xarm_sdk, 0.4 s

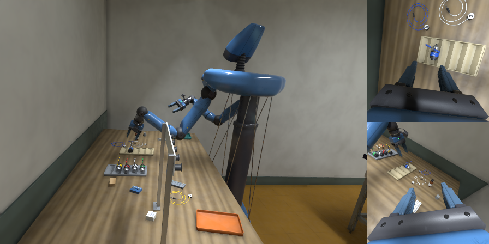R 493 305 295, -4 92 -39, 86 23 46, 66. L 248 720 144, 36 18 -91, -32 -90 -31, 54. Base. Camera -1167 1093 664, 85 -47 -25, -46 -88 10
right.set_servo_cartesian([493.4, 305.1, 294.8, 130.5, -52.6, 148.3])
right.set_gripper_position(595)
left.set_servo_cartesian([248.3, 719.7, 143.7, -161.4, -15.5, -24.5])
left.set_gripper_position(492)
base.move(0.0, 0.0, 0.0)

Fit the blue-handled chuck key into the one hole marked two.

right.set_servo_cartesian([493.6, 305.1, 294.8, 130.5, -52.6, 148.3])
left.set_servo_cartesian([241.4, 715.7, 163.1, -156.3, -14.9, -26.3])
base.move(0.0, -0.1, 0.0)
